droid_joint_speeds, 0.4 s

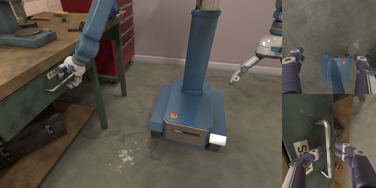R joints 76 20 41 115 38 124, 567 -581 679, 1 -67 -74, -2 74 -67, 29, tips 0 -24 145, 12 23 146, -12 23 146. L joints 113 -7 84 6 -26 92, 590 175 799, 5 -1 -100, 1 -100 1, 126, tips 0 75 145, 12 -74 147, -12 -74 147. Torso joints 743. Camera 1103 -30 1085, -76 -26 -59, -30 95 -3

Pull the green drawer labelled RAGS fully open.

[-0.02, 0.00, -0.03, 0.02, 0.00, -0.02, 0.76, 0.000, 0.000, 0.000, 0.000, 0.000, 0.000, 0.000, 0.000, 0.000, 0.00, 0.00, 0.00, 0.00, 0.00, 0.00, 0.00, 0.000, 0.000, 0.000, 0.000, 0.000, 0.000, 0.000, 0.000, 0.000, 0.000]
